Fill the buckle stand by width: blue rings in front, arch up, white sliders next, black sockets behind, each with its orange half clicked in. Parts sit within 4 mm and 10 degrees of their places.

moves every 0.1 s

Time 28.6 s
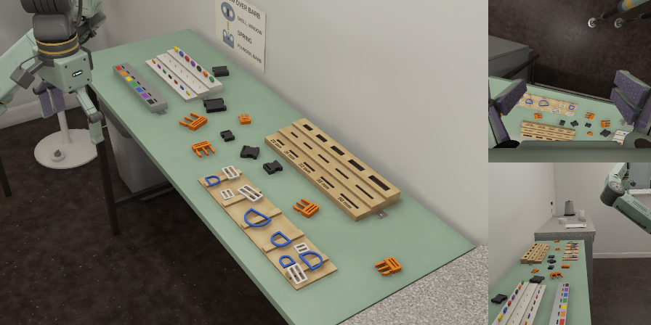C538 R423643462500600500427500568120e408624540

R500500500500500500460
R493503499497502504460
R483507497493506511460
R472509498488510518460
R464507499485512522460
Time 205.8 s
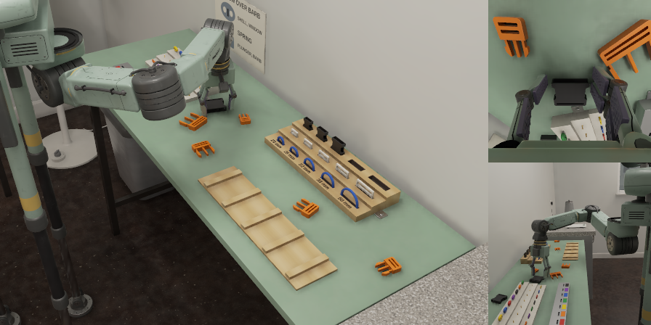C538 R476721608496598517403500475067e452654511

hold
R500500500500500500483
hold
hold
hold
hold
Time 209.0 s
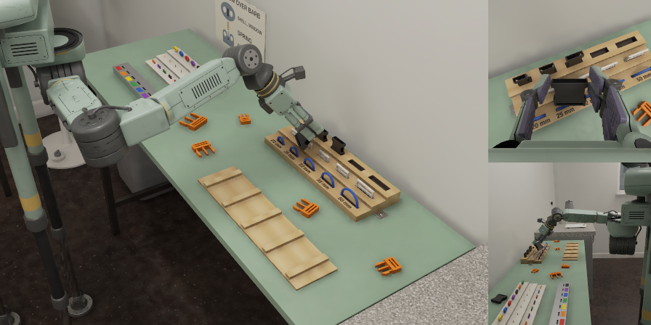C538 R535698550567574510515500401058e426665486

R541495461504487484500
R540495462505488484500
R540496462505489484500
R541497461506490483500
R540497462507490483500
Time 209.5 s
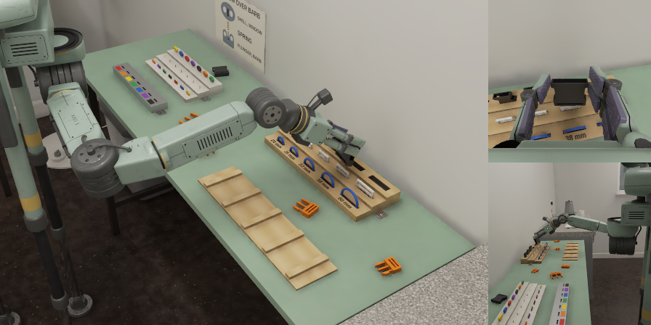C538 R556695531580552531536499407058e423683484

R538500465508491482500
R533501470509492483500
R525505477509493484500
R517506485507493487500
R509507493505494490500
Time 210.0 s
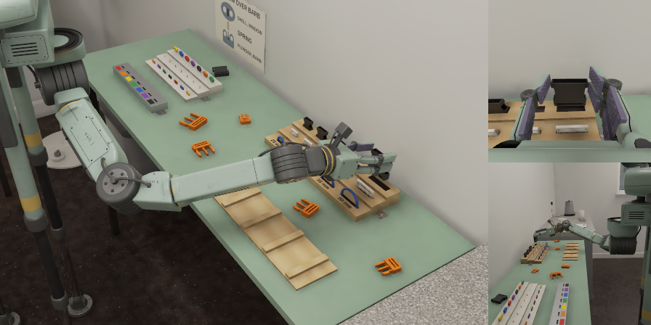C538 R571697516584522550551499414058e431703493

R504505497504496493500
R501503499503498497500
R501501500501499499500
hold
hold
hold
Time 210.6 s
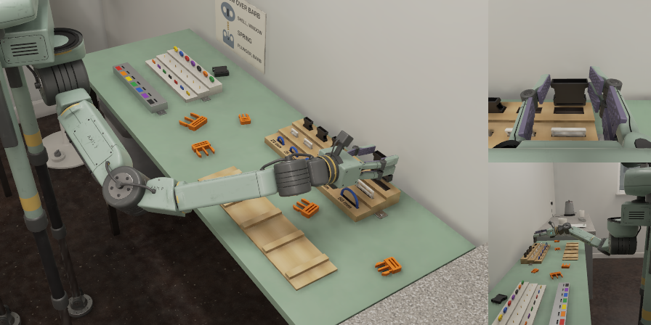C538 R572698516583517553554500416058e433708497

R499502500
R499504500
R500505500501500500500
R500505500
R500505501
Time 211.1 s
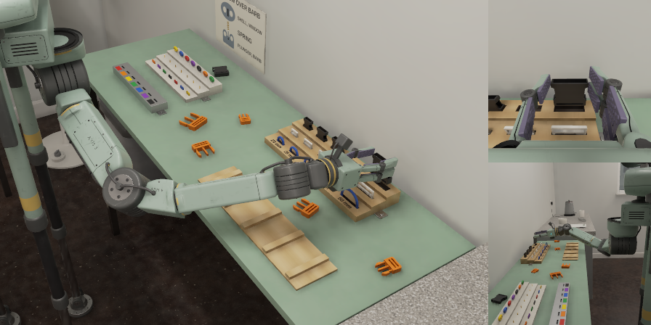C538 R571700516583517553554500416058e433709497

R500505501
R500505500
R500506500501500501500
R500505500
R500505500
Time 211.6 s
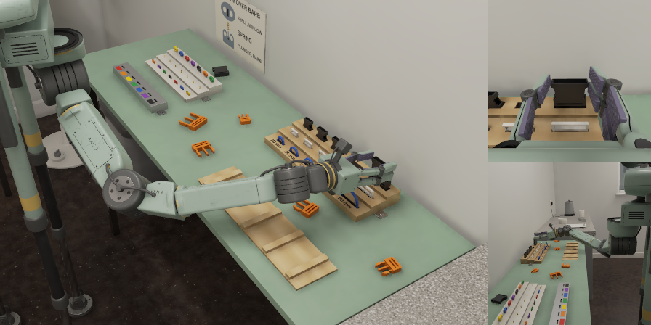C538 R571703516583517553554502416058e433710498

R500504500
R500504500
R500503500
R500503500
R500504500
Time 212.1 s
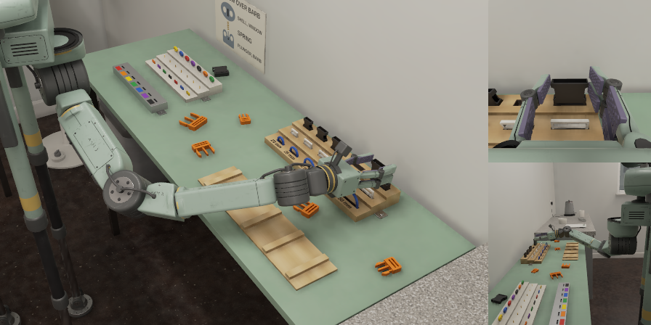C538 R571704516583517553554502416058e433711498

R500505500
R500505500
R500504500
R500503500
hold
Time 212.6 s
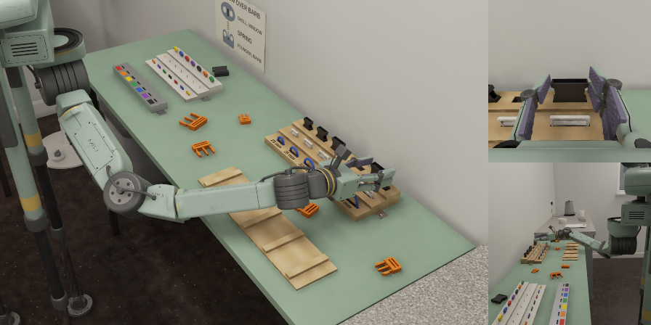C538 R571707516583517553554502416058e433712498

hold
hold
R500500500500500500510
hold
hold
hold
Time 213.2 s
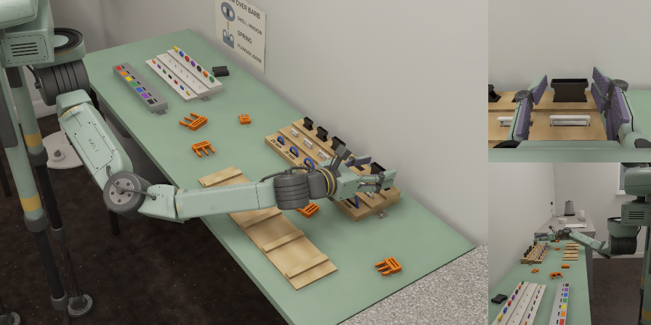C538 R571707516583517553554502416068e433713498

hold
hold
R494494496500499500500
R487488495500497500487
R481481504500491500500
R478479521500485500500
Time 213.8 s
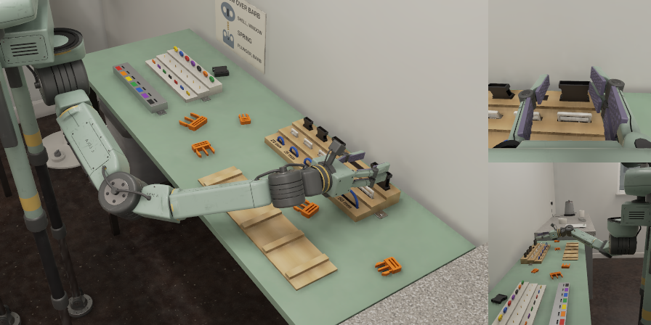C538 R567702516580517557558502418062e431711497

R475481536499482500500
R472487545499482501500
R470491549496483503500
R470494551493484506500
R471496550491486507500
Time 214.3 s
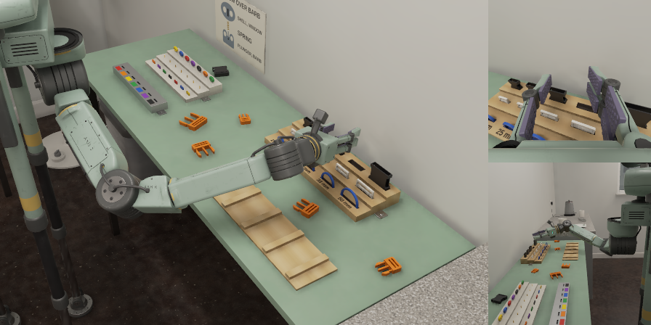C538 R551695540557526578580501440055e430709495

R470498552490486507500
R471500551490487506500
R471500552490487506500
R472501550490488506500
R471501550490489505500
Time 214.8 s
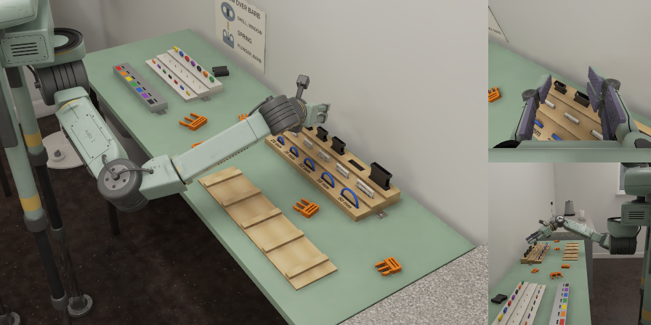C538 R536695566536545581591501459055e432701493

R471502551489489504500
R472502550489489504500
R471502551488489504500
R472502550488489504500
R472503550488489503500
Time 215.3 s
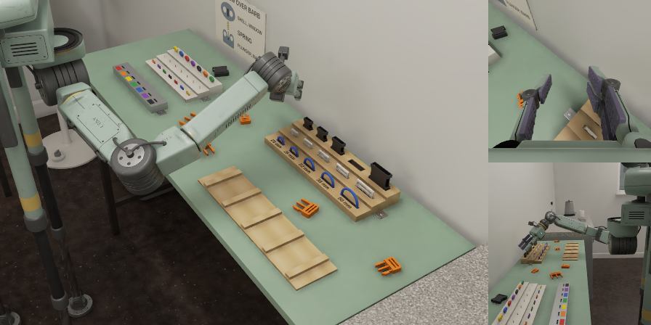C538 R521697591518563575597500477055e440690496

R473504550488490503500
R472504550488490502500
R472504550488490502500
R472504550488490501500
R472505551487490501500
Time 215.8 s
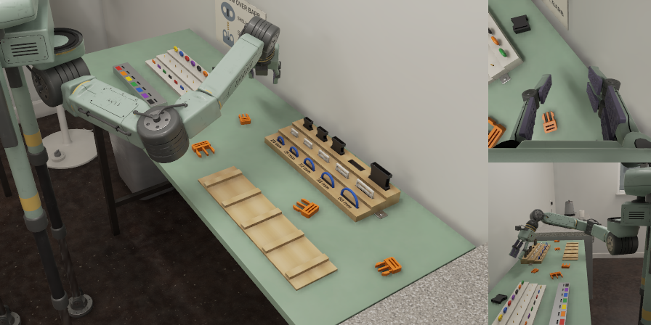C538 R507699617504579561600500494055e453677507

R473505549487490501500
R473506549487490500500
R472506550486490499500
R472506550485491499500
R473507550485491499500
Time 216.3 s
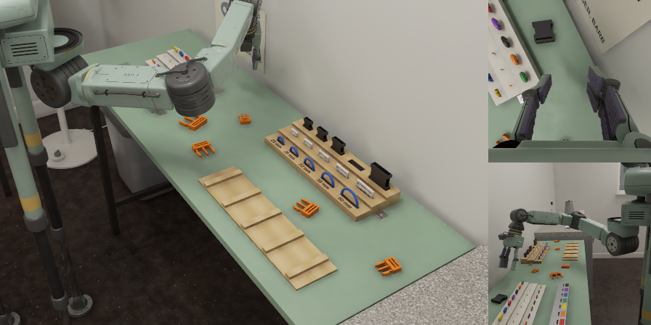C538 R493702642495592539599500511055e466663531

R473509549485491498500
R474510547484492497500
R474510547483493496500
R475511545483495496500
R478513540483498496500
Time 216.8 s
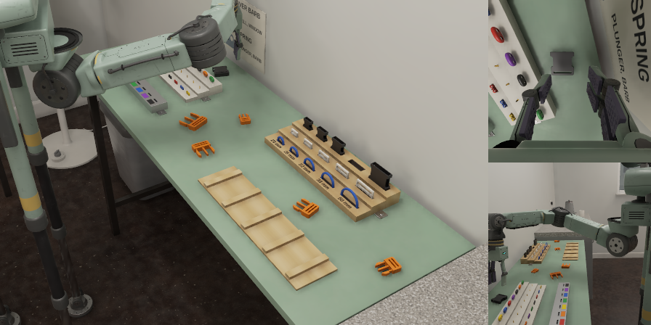C538 R480707666497599510597501523055e471653566

R483514531484500496500
R487514522485500496500
R493512513488500497500
R496510506491500498500
R499506501
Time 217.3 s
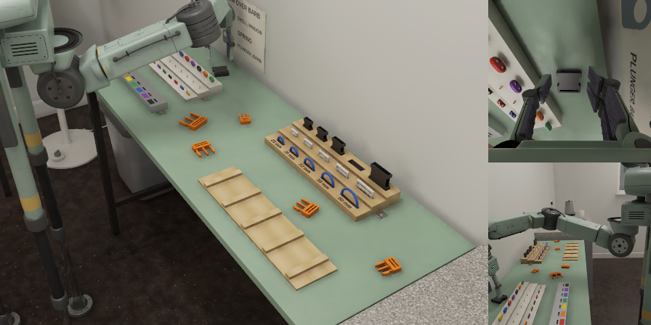C538 R475714674502599488597501523055e467651591

R500502500499500499500
hold
hold
R499508501
R499516501
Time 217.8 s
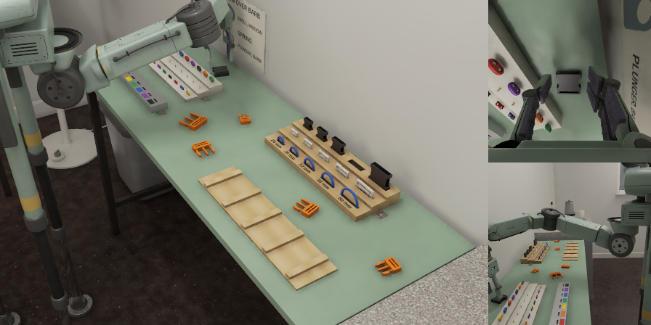C538 R475716674503599488597500523055e467652591

R499518500
R500513500
R500508500
R500506501
R500503500
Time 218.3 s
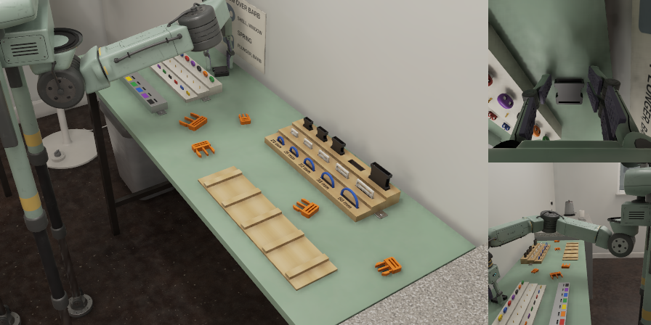C538 R475721675503599488597500523055e468655592

hold
R500500500500500500483
R500500500
R500500500
hold
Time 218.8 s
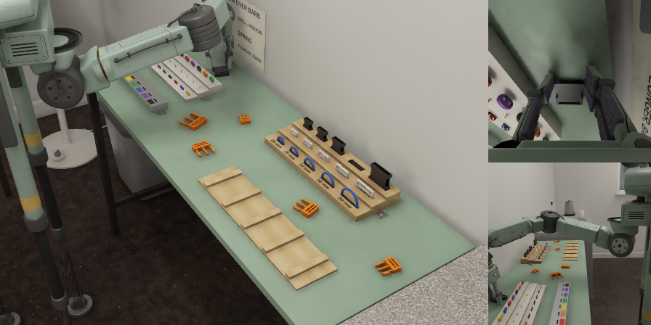C538 R475721675503599488597500523046e468655592

hold
hold
R500500500500500500491
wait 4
R500490499500501500500
R500480497500504500500
R501470490500510500500
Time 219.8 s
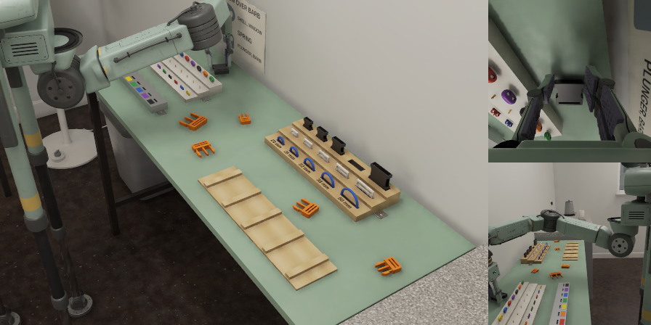C538 R475717674502599488598500520046e468653591

R503468481500516500500
R508468468500521500500
R513470458500523501500
R517475453499522501500
R520479451499521500500
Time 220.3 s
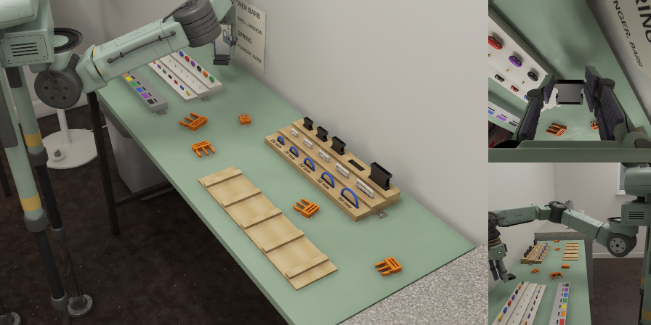C538 R479703660499599489599500490046e468643575

R521484452499520500500
R523485451500519500500e497495457
R525487450500518501500e499504459
R525489451499516501500e497504461
R526491451499516500500
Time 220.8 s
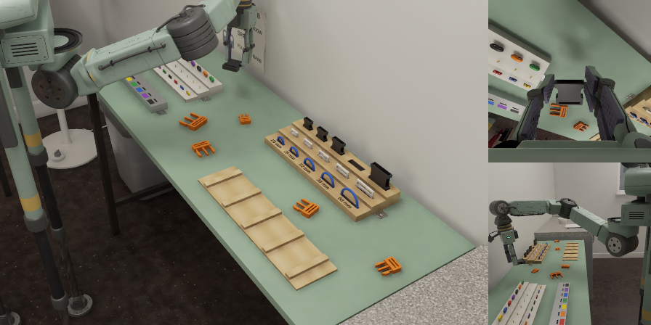C538 R492695632494599490589501455046e466642553

R526492452500515499500
R528493453502515498500
R529494453505514496500
R531494453508513493500
R531495453509513491500
